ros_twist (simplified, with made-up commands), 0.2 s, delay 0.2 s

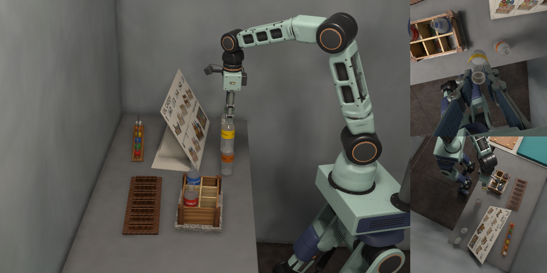R 362 -313 306, -1 0 -100, -22 -98 0, 22. Base. Camera 805 1112 1110, -21 -83 -51, -97 22 4

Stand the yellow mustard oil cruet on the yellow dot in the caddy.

twist: {linear: {x: 0.115, y: 0.203, z: -0.027}, angular: {x: 0.02, y: 0.02, z: 0.14}}
gripper: {position: 0.000}
cmd_vel: {linear: {x: 0.000, y: 0.000}, angular: {z: 0.00}}
